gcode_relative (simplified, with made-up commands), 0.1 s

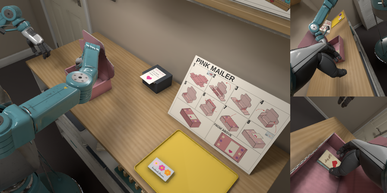R 533 159 865, 0 0 -100, 3 100 0, 55, tips 16 12 124, 21 82 126, 4 82 125. L 399 320 973, 0 0 -100, -38 93 0, 39, tips 15 -20 125, 21 -74 125, 4 -74 125. Base. Camera 134 -737 1630, 48 51 -71, 73 -69 0

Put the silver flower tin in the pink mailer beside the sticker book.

T1 G91 G1 X-1.5 Y-2.0 Z17.7 A0.0 B0.0 C0.0 S55.2
T2 G91 G1 X0.0 Y0.0 Z0.0 A0.0 B0.0 C0.0 S39.4
